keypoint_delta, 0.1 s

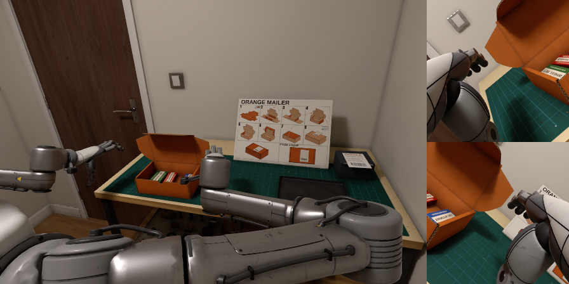R -35 461 719, 0 90 43, 0 -43 90, 104, tips 6 -39 115, 25 143 112, 7 142 112, -11 143 109. L -444 460 826, 21 90 37, -45 43 -78, 104, tips 6 39 115, 25 -142 112, 7 -143 112, -11 -143 108. Base. Camera 1419, -3 41 91, 100 7 0

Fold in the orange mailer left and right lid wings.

R503502510499498505499502496t500499499i500500500m500500500r500500500 L503502510t500500501r500501501
